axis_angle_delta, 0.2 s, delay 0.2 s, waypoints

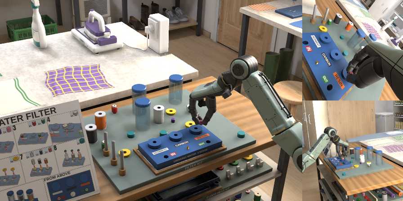R 487 260 115, 1 0 -100, 76 65 1, 4, tips 20 43 149, 31 66 150, 8 67 150, -14 52 68. Base. Camera -702 812 927, 83 -26 -49, -29 -96 0

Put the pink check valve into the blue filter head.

position: -5.1 -1.0 -1.8; rotation: -0.05 0.19 0.98 4.0; gripper: 0.0; thumb: 0.1 1.0 -0.3; index: -0.1 -0.5 -0.2; middle: 0.0 -0.5 -0.2; ring: 0.0 -0.1 0.0
base: 0.0 0.0 0.0
